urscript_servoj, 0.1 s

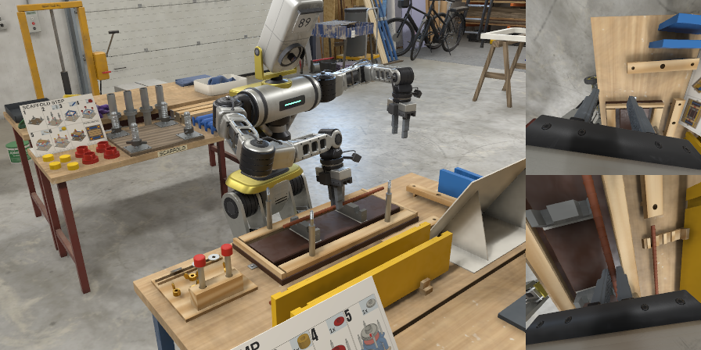R joints 82 28 -95 121 -111 88 12, 352 -61 931, 17 -2 -99, 98 -13 17, 11. L joints 91 103 -82 130 -85 96 96, 267 400 1030, 0 0 -100, 93 -37 0, 50. Torso joints 449. Base. Camera 1208 -1106 1604, -69 61 -39, 67 74 -5
servoj([1.4255, 0.4861, -1.6654, 2.1203, -1.9326, 1.5366, 0.2140]) # right
rq_move(229) # right
servoj([1.5820, 1.7899, -1.4357, 2.2720, -1.4752, 1.6791, 1.6792]) # left
rq_move(139) # left
set_torso([0.449])
set_base([0.000, 0.000, 0.0000])

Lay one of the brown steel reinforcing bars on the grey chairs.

servoj([1.3615, 0.4302, -1.7174, 2.1071, -2.0210, 1.5133, 0.2748]) # right
rq_move(255) # right
servoj([1.5816, 1.7907, -1.4361, 2.2735, -1.4752, 1.6780, 1.6795]) # left
set_base([0.000, 0.000, 0.0001])
